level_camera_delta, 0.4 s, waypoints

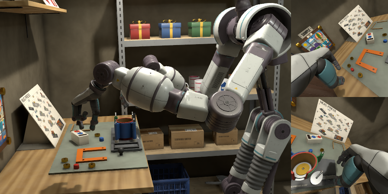R -91 455 1878, 0 100 1, -92 0 39, 47, tips 21 24 153, 34 92 155, 9 92 154. L -249 405 1341, 0 100 0, 93 0 -36, 14, tips 21 -34 153, 23 -83 155, 9 -54 92. Base. Camera 623, -1 22 98, 100 3 0

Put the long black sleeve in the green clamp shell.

R504511606500483500489t500506500i500495500m500495500 L500499502500500500499t500500500i500500500m500500500 B500500500
